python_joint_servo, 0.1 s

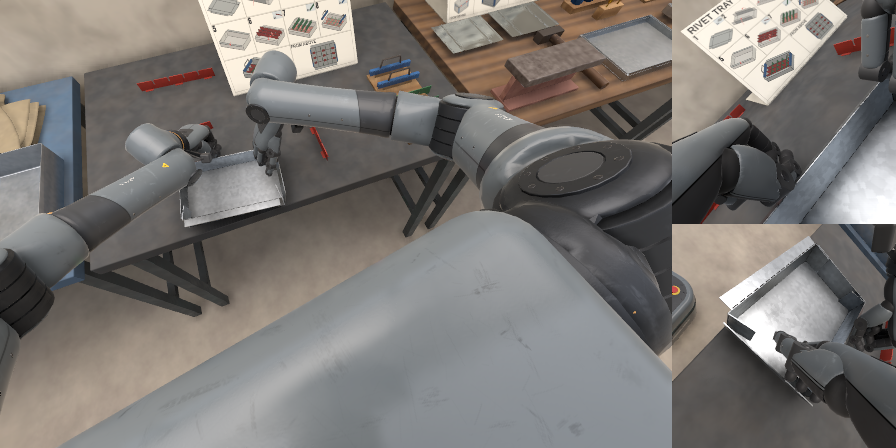R joints 42 39 -52 88 57 -75 -32, 577 -164 859, 1 -45 -89, 22 87 -44, 0, tips 67 95 79, 27 81 104, 6 83 110, -16 79 105. L joints 60 24 -85 58 49 -23 37, 697 10 823, 8 -6 -99, -84 53 -10, 0, tips 36 -64 103, 25 -44 64, 6 -41 64, -13 -38 59. Torso joints 727. Base. Camera 94 -30 1459, 37 -21 -91, -50 -87 0
right.servo_j([0.725, 0.684, -0.911, 1.536, 1.001, -1.301, -0.561])
right.gripper.move(0.000)
right.move_thumb(0.067, 0.095, 0.079)
right.move_index(0.027, 0.081, 0.104)
right.move_middle(0.006, 0.083, 0.110)
right.move_ring(-0.016, 0.079, 0.105)
left.servo_j([1.043, 0.423, -1.480, 1.007, 0.848, -0.396, 0.649])
left.gripper.move(0.000)
left.move_thumb(0.036, -0.064, 0.103)
left.move_index(0.025, -0.044, 0.064)
left.move_middle(0.006, -0.041, 0.064)
left.move_ring(-0.013, -0.038, 0.059)
torso.move(0.727)
base.move(0.000, 0.000, 0.000)

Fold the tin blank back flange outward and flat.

right.servo_j([0.748, 0.645, -0.949, 1.452, 0.999, -1.318, -0.573])
right.move_thumb(0.066, 0.096, 0.079)
right.move_index(0.027, 0.081, 0.105)
right.move_middle(0.006, 0.102, 0.115)
left.servo_j([1.042, 0.390, -1.497, 0.948, 0.878, -0.378, 0.620])
left.move_index(0.025, -0.043, 0.064)
torso.move(0.725)
